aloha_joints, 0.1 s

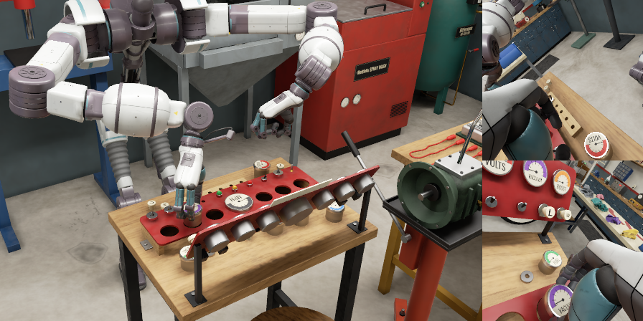R joints 119 32 -100 101 54 -96 115, 787 -111 921, 1 0 -100, 71 -70 1, 50, tips 22 22 153, 34 93 155, 9 92 154. L joints 125 63 -100 106 125 -66 -66, 631 240 982, 1 -1 -100, 16 99 -1, 16, tips 24 -33 134, 26 -83 135, 9 -54 93. Torso joints 419. Base. Camera 1916 -585 1806, -75 42 -51, 47 88 3
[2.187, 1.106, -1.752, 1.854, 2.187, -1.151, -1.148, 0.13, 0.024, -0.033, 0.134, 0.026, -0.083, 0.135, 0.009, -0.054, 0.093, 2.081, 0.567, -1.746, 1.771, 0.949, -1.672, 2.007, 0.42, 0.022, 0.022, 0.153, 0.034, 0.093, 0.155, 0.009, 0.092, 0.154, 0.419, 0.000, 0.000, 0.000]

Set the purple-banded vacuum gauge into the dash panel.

[2.187, 1.106, -1.752, 1.854, 2.187, -1.151, -1.148, 0.13, 0.024, -0.032, 0.133, 0.026, -0.083, 0.136, 0.009, -0.054, 0.093, 2.073, 0.566, -1.748, 1.771, 0.941, -1.669, 2.011, 0.29, 0.024, 0.039, 0.150, 0.033, 0.083, 0.153, 0.009, 0.085, 0.153, 0.419, 0.000, 0.000, 0.000]
